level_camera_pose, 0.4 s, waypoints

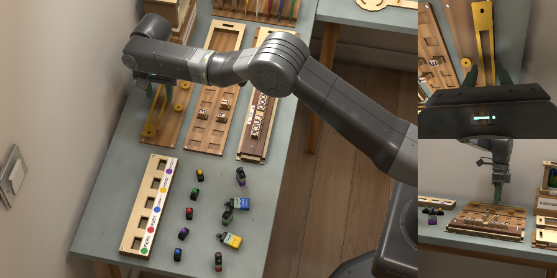R -151 1393 1124, 0 100 0, -97 0 23, 43. Camera 1432, -1 82 58, 100 2 0
R462848531500600500403500523043

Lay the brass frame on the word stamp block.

R462853531500600500403500523043
